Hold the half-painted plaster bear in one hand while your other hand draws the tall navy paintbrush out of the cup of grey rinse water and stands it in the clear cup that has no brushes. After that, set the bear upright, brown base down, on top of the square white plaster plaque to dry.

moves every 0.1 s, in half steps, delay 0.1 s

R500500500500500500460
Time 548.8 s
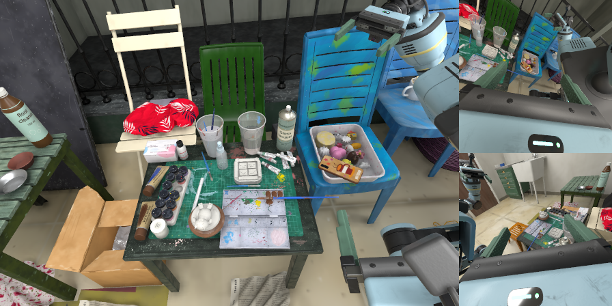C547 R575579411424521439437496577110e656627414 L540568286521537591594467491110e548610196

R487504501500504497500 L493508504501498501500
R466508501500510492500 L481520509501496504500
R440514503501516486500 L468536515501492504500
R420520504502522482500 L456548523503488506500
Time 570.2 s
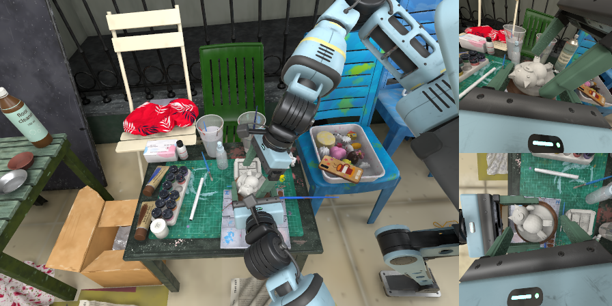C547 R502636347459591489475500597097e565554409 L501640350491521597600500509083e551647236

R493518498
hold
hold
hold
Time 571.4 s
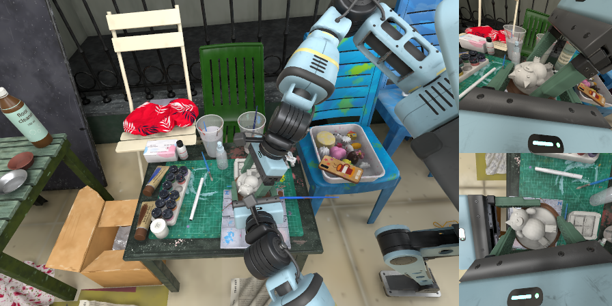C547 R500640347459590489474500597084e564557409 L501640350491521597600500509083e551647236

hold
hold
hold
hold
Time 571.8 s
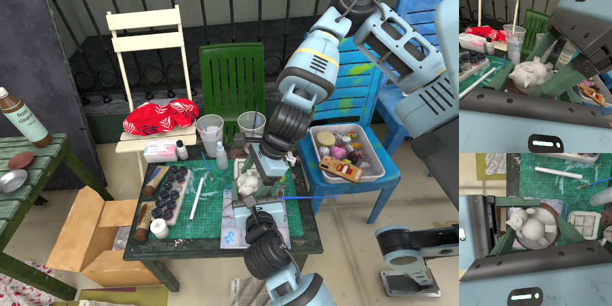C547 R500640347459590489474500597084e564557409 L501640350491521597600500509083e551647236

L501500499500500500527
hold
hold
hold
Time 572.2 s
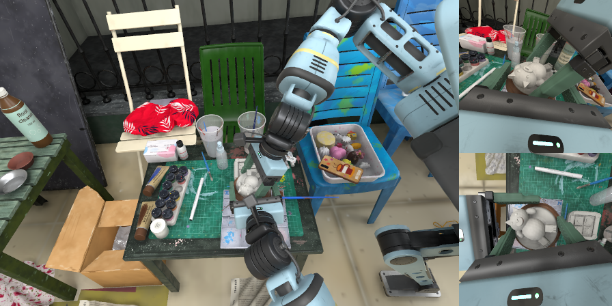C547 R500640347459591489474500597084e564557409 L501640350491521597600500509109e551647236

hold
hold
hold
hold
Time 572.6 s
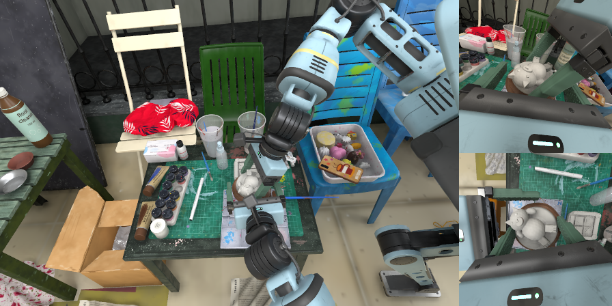C547 R500640347459591489474500597084e564557409 L501640350491521597600500509110e551647236

R500498521500506500500 L501494483
R498498545500514500500 L502488463
R497502559500522500500 L504484445
R498506564500528500500 L506480435
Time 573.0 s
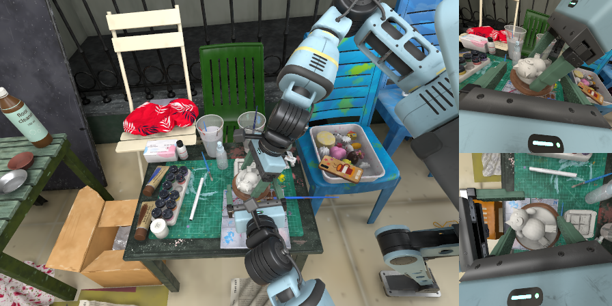C547 R500640353458591492481500598084e567558413 L502639344491521597600500509110e551647229

R500510562501532501500 L507478430
R498512555501534501500 L508478434
R500514548500536500500 L506482446
R501514543500536500500 L502486460
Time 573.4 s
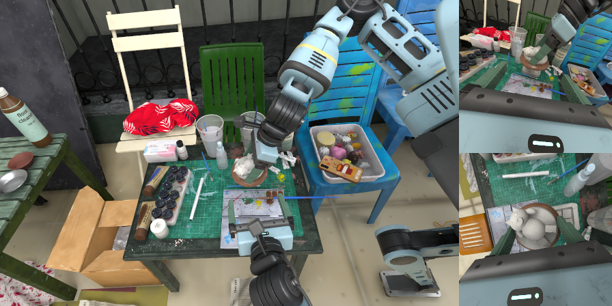C547 R499643367458590505510500599084e570560416 L503634328491521597600500509110e552648217

R501514540500534500500 L503492479
R499514538500534500500
R501516540500534500500
R502516536500532500500
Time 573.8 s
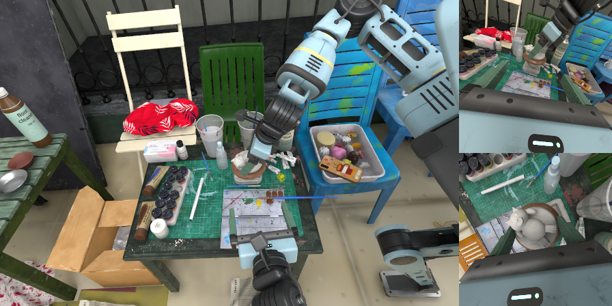C547 R499647376460591515536500593084e569561416 L503633325491521597600500509110e553648215

R503516530500528500500
R501516526501522501500
R502518520501514501500
R501520516500510500500
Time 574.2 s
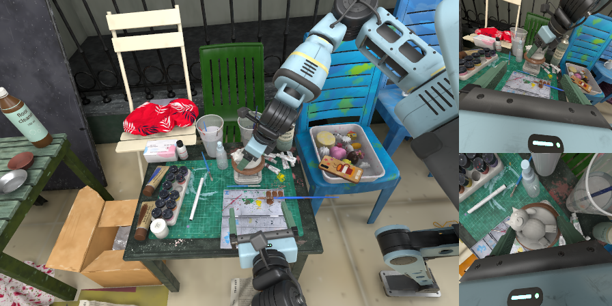C547 R499651382463590522551500586084e568563416 L503633326491521597600500509110e553648215

R499522511
R500522508500502500500
R501514504
hold
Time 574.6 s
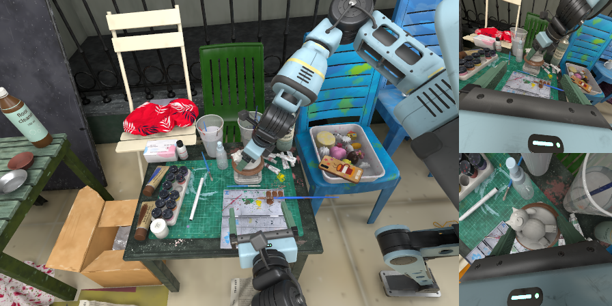C547 R499655384464590523554500584084e567565416 L503633326491521597600500509110e553648215

hold
R500500500500500500500
hold
hold
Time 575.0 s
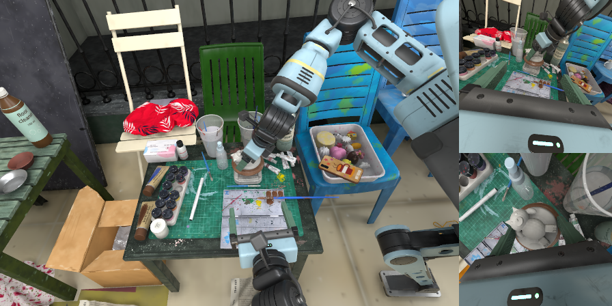C547 R499655384464590523554500584084e567565416 L503633326491521597600500509110e553648215

hold
R500500500500500500512
hold
hold
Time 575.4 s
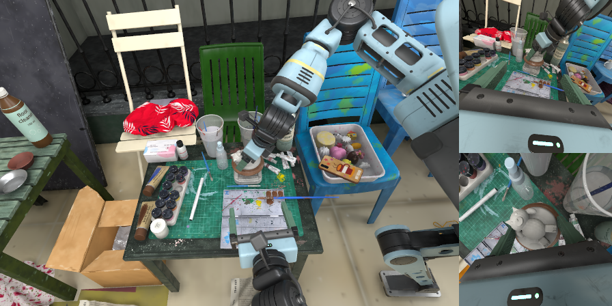C547 R499655384464590523554500584093e567565416 L503633326491521597600500509110e553648215

hold
hold
hold
R503486500
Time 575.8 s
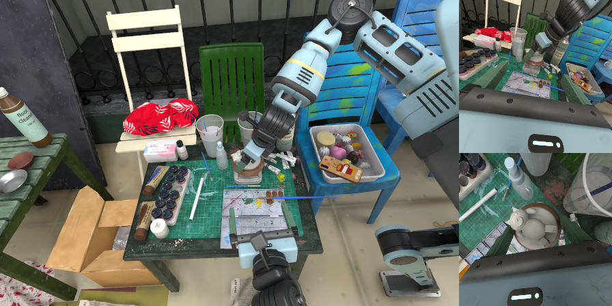C547 R499655384464590523554500584096e567565416 L503633326491521597600500509110e553648215

R504468499
R506450495
R506436492
R509428489
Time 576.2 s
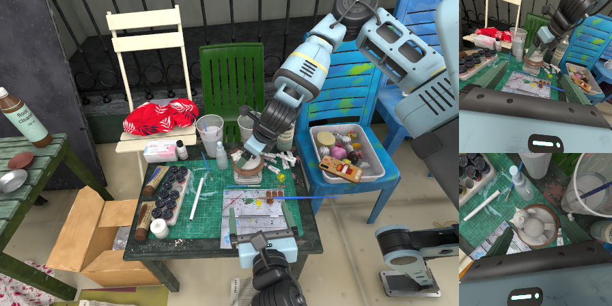C547 R500645383464590523554500584096e571561417 L503633326491521597600500509110e553648215

R511424485
R511428479
R512434478
R511450482
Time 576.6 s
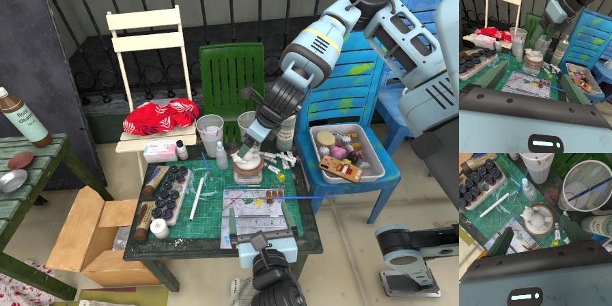C547 R503629379464590523554500584096e576554417 L503633326491521597600500509110e553648215

R506466489
R502482493
hold
R500500500
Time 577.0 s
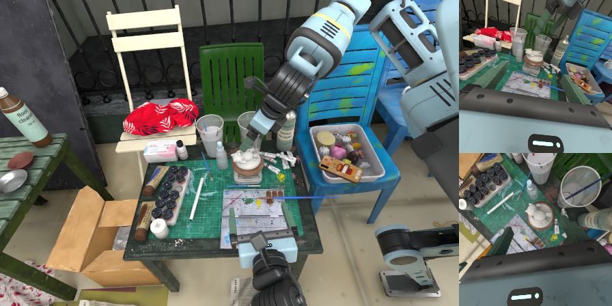C547 R504624377464590523554500584096e577552416 L503633326491521597600500509110e553648215

hold
hold
hold
hold
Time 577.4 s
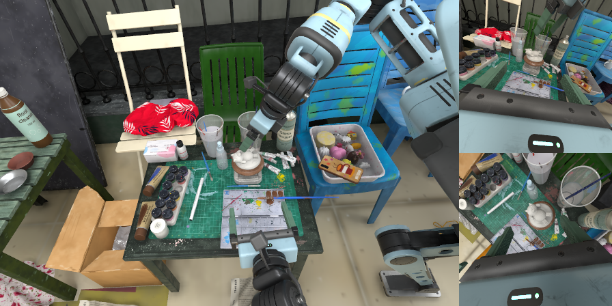C547 R504624377464590523554500584096e577552416 L503633326491521597600500509110e553648215

R499500499
hold
hold
hold
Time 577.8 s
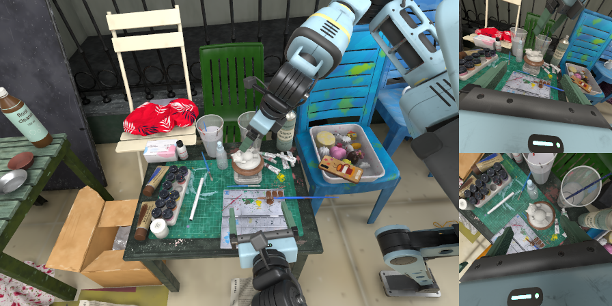C547 R504624377464590523554500584096e577552416 L503633326491521597600500509110e553648215

hold
hold
hold
hold
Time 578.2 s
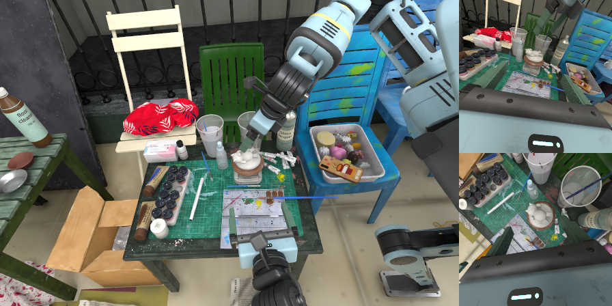C547 R504624377464590523554500584096e577552416 L503633326491521597600500509110e553648215

hold
hold
hold
hold
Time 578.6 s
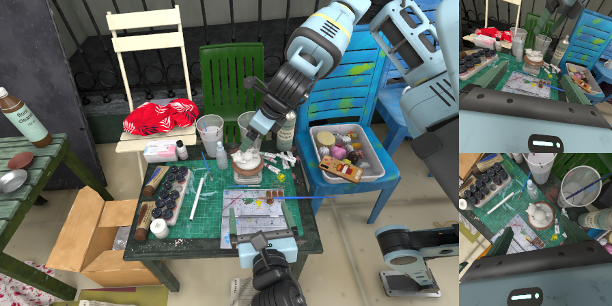C547 R504624377464590523554500584096e577552416 L503633326491521597600500509110e553648215

hold
hold
hold
hold
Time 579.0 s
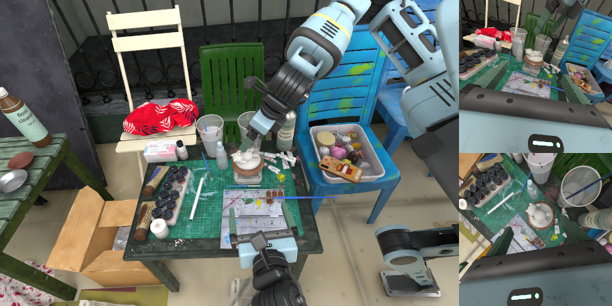C547 R504624377464590523554500584096e577552416 L503633326491521597600500509110e553648215

done
